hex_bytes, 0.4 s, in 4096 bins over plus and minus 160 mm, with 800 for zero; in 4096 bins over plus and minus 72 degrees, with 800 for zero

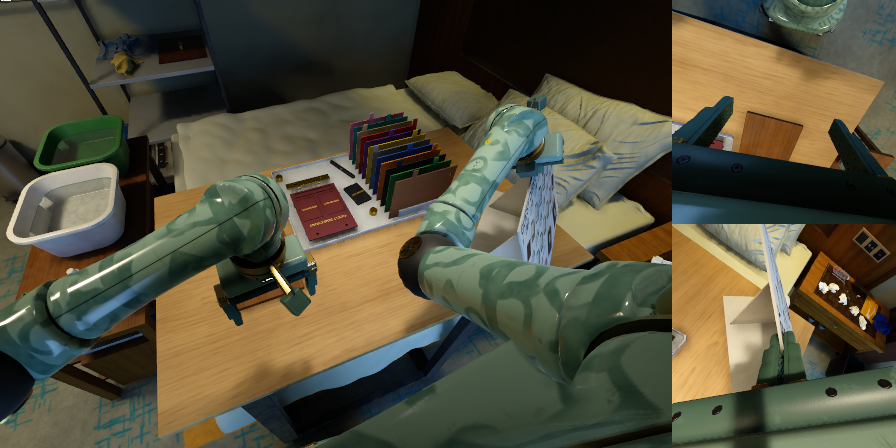R 440 435 533, 66 67 34, 74 -51 -43, 3. L -97 453 225, 0 100 0, -91 0 -42, 110. Base. Head -25 50. Camera 1493, 0 76 65, 100 0 0

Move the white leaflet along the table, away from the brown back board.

8FE8D99768FB8F26C7FFF800800800800800800000800800800800800
